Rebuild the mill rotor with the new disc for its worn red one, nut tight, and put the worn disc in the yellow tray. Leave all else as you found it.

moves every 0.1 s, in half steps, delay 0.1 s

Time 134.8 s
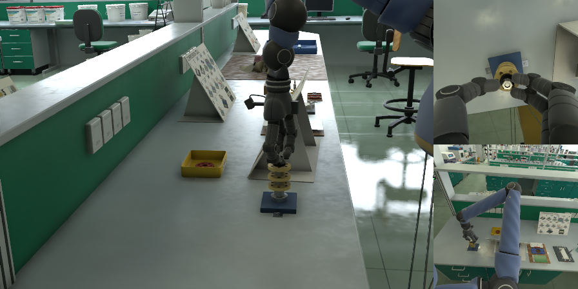C517 R538618580501600500540500592019t500478659i515520660m485520660e539479676

R503496497500420500500t500505500i500495500m500495500
R502500499500456500500
Ri500495500m500495500
R502500499t500504500i500495500m500494500
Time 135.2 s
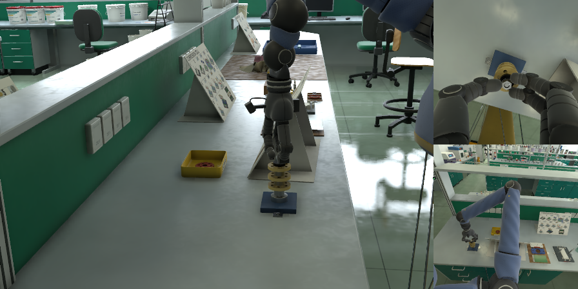C517 R538618580500600500485500599011t500482659i515516660m485516660e540476674

Rt500498500i500495500m500495500
Ri500495500m500500499
R502498499500516500500i500495500
R501498498500552500500t500501500i500500499m500498499e498510508
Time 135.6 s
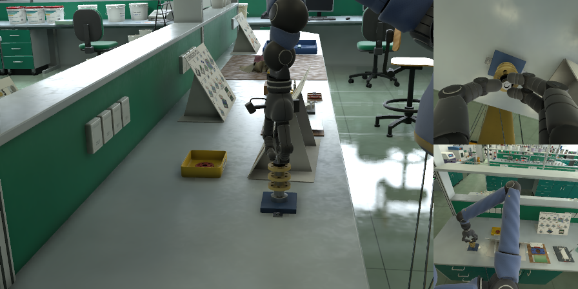C517 R538618580500600500487500599009t500481659i515511660m485514661e540476674

R501498498500582500500t500503499i500499499m500495499
R501496498500594500500t500505498i500499498m500494498
R500496500500596500500t500505497i500497498m500494497e492520514
R501498498502598499500t500504498
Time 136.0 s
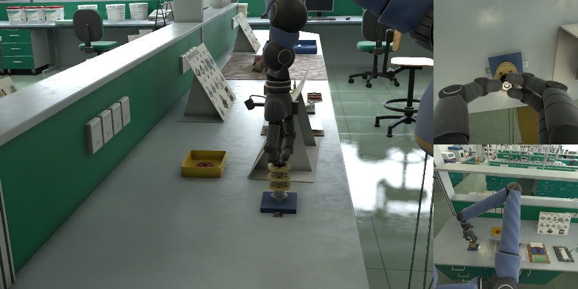C517 R538618580500600499545501589006t500483658i515510659m485514661e539479676

R501498498502598499500t500504498m500493496e489522507
R501498498500596500500i500499500
R500496500500596500500t500503499e494518513
R500496500502596501500i500498500m500492496
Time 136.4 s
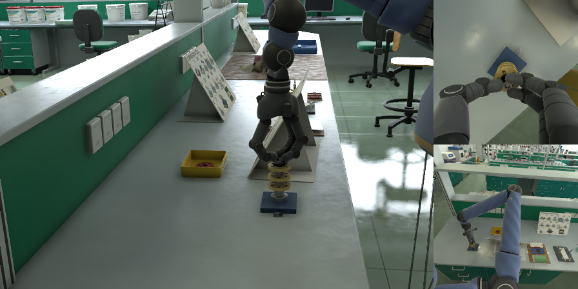C517 R538619581500600499593500536004t500485657i515509658m485513661e537483678

R501498498502596501500m500493496
R502498499500596500500m500492496e494520513
R500498500500598500500t500503499
R500498500501598498500e495520511
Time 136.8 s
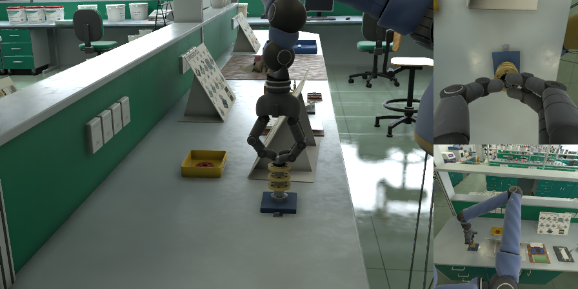C517 R538619581500600500594500466003t500485657i515509659m485513661e536486680

R501498498501596498500m500492496
R501498498500596500500e495518511
R501498498500598500500
R501498498500596500500
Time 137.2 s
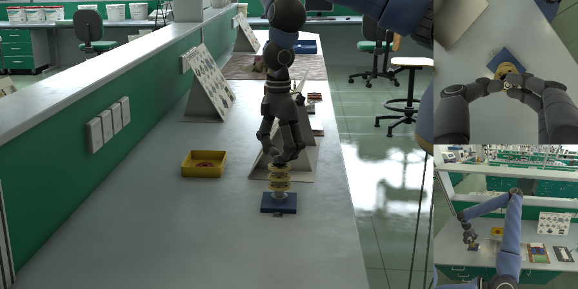C517 R538619581500600500555500416003t500485657i515509659m485512661e535490681

R501498498500596500500e496518507
R501498498502598501500
R499498498501598498500
R499498498500596500500e495518511
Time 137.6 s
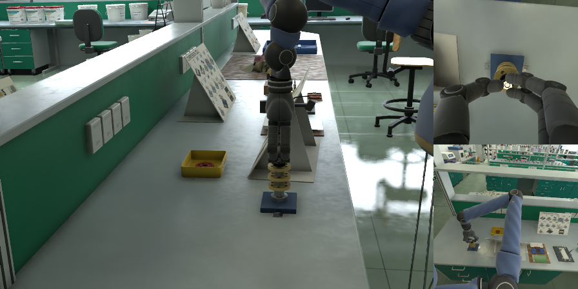C517 R539619581500600500486500401003t500485657i515508659m485512661e534493682

R499498498500596500500
R499498498500598500500e498512508
R498496499500582500500t500502500i500499500m500496498
R498496499500544500500t500501500i500501500m500499500
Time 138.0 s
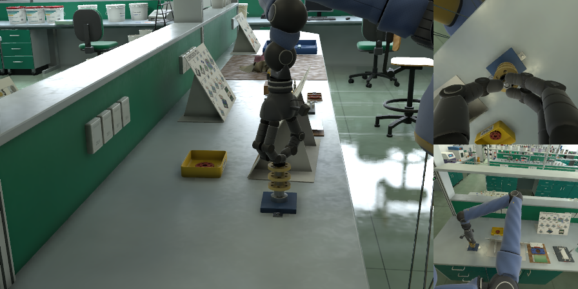C517 R539619581500600500419500442003t500484657i515508659m485511661e533497683

R498496499500514500500t500499500i500502500m500502500
R499496502t500498500i500503500m500503500
Rt500497499i500505500m500505499
Rt500494500i500510501m500509499
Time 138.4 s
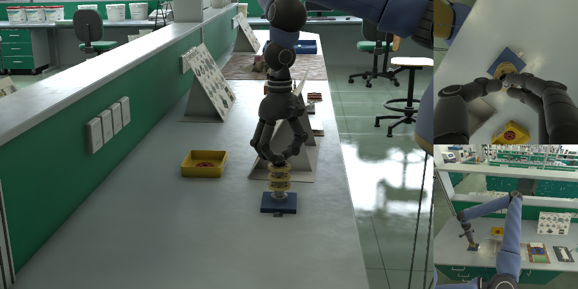C517 R539618581500600500412500452007t500482658i515509659m485513662e533497683

Rt500494500i500512501m500507499
Rt500498500i500512501
Rt500501501i500505501
R503498497500484500500i500500501
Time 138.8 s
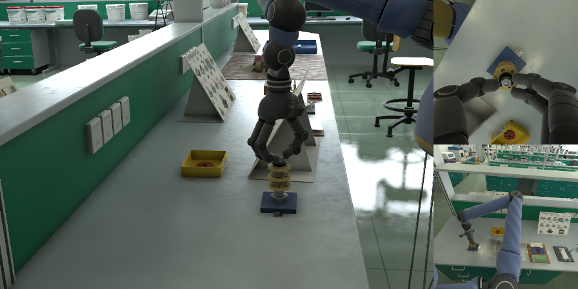C517 R539618581500600500412500452021t500477658i515522660m485520661e533497684

R503498497500448500500
R502498501499418502500i500498500m500499500e504490499
R502496501499406502500
R500496500500402500500e506486500
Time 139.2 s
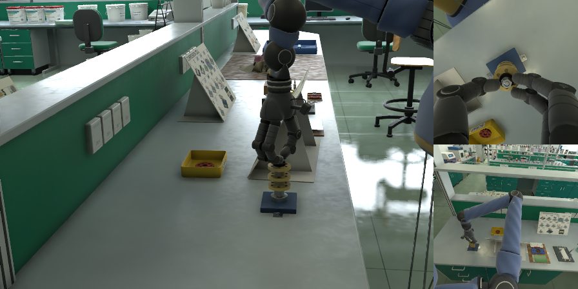C517 R539619581500600500433500425019t500479659i515521660m485521661e533496683

R501498498500404500500
R501498498500404500500e504488499
R500498500499404502500
R499496498499404502500e504486499
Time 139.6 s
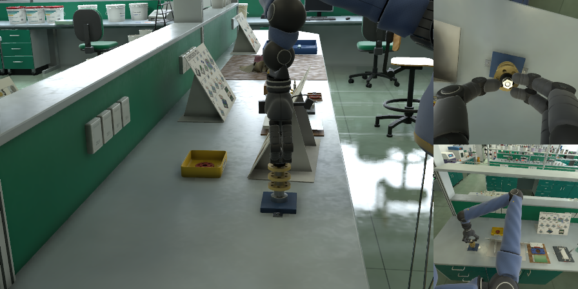C517 R538618582500600500509500400019t500479659i515520660m485520660e534493683

R501498498500404500500
R501498498500404500500e505486497
R501498496500404500500
R501496496499404502500
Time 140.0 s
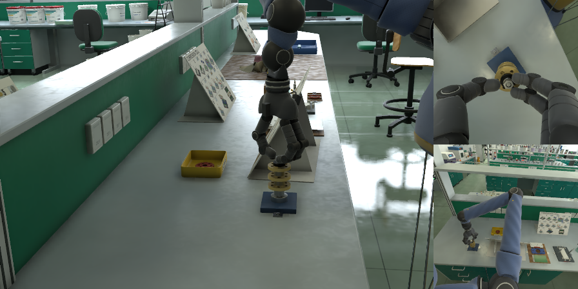C517 R538619582501600500573499431019t500479659i515520660m485520660e535489681

R501498496499404502500e506486495
R501498496500404500500
R504496495500404500500e506486493
R503498497499404502500
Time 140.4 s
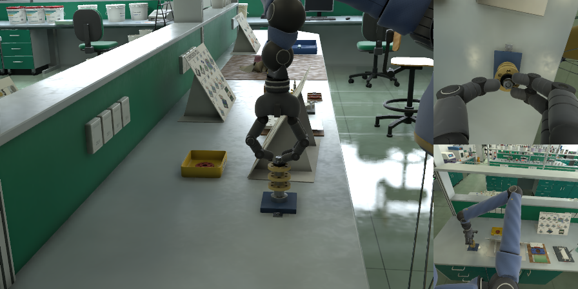C517 R538618581501600500600499497019t500479659i515520660m485520660e536486679

R503498497499404502500e506486495
R503498497500404500500
R503496497500404500500e506484493
R503498497500404500500
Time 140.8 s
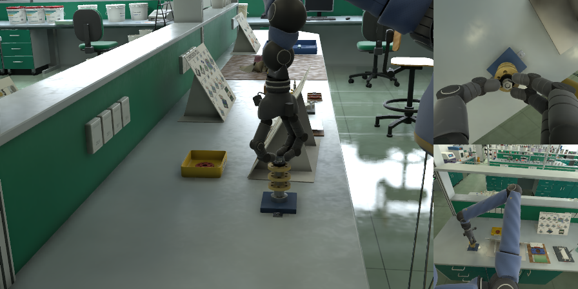C517 R538619581500600500577500564019t500479659i515520660m485520660e538482677

R506496495498404499500e508482494
R505498497498404499500
R504498499499404502500
R504498499499404502500e508486494
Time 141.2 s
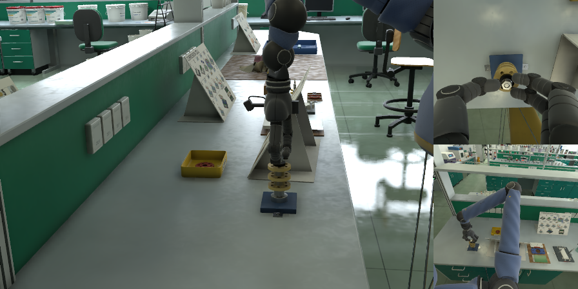C517 R538619580501600500515500599019t500479659i515520660m485520660e539478675

R504496499500404500500
R505496497500404500500e508484494
R503498497500406500500
R502498499500404500500e508484494
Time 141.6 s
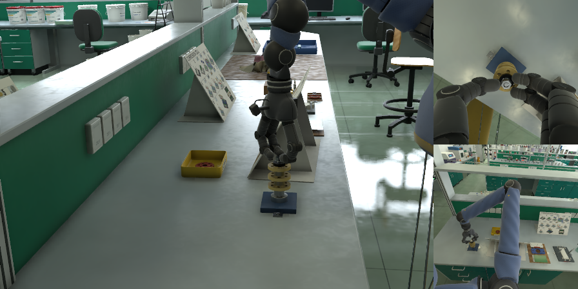C517 R539618580500600500446500584019t500479659i515520660m485520660e541474673

R504498501498404499500
R504498501498422499500t500505500i500495500m500495500e507486498
R502498499500460500500
R502500499i500495500m500494500
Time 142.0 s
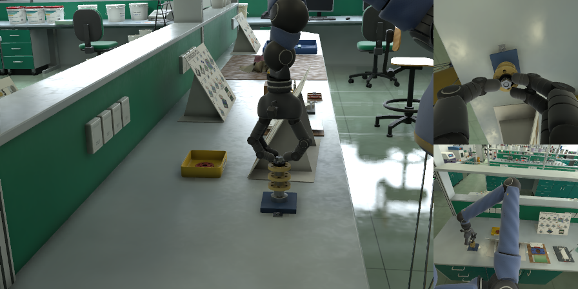C517 R539619581501600500409501541017t500479659i515520660m485519660e543470671

R502500499t500498500i500495500m500494500
Ri500495500m500494500
Ri500495500m500494500
R501498498499518502500i500495500m500495500
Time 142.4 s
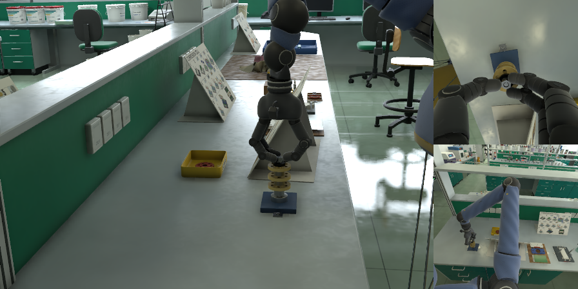C517 R539619581501600500407500537009t500480659i515513660m485511661e543470671

R503498497500556500500t500503499i500498499m500499499
R503498497500584500500t500505498i500498498m500498498
R501498496500594500500t500507497i500497497m500497497e490522512
R501496496502596501500m500496497
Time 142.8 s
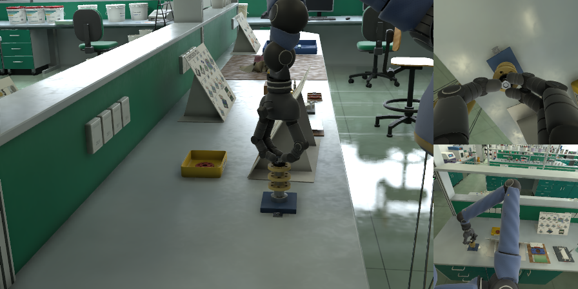C517 R539619581500600500432500573006t500482658i515511660m485510661e542473673

R499496496502598501500i500496498m500495497
R499496498500596500500e492520514
R499496498500596500500t500505498
R499496498500596500500
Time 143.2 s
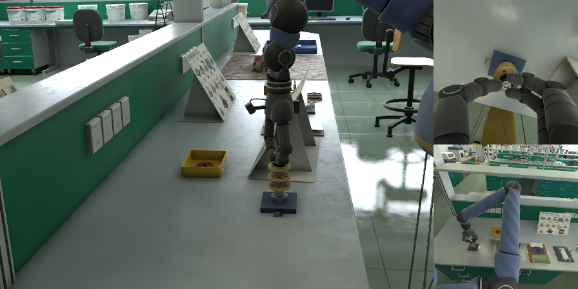C517 R539619580500600500498500600005t500483658i515510660m485510661e540476675

R499496498500596500500e492520512
R498496499500596500500
R498496499502596499500
R498496499502596499500e491520508
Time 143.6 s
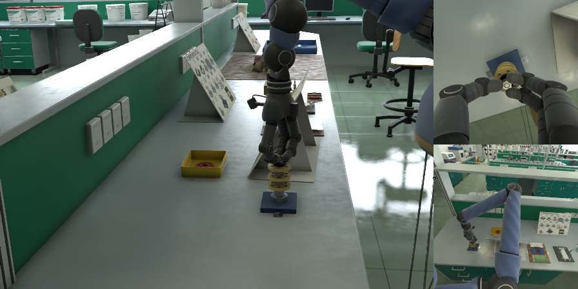C517 R538619580500600499565500576004t500484658i515510660m485511661e538480677

R498496499500596500500
R499496502500596500500i500495497e495520511
R499496502500596500500
R500496500502596501500e493518510
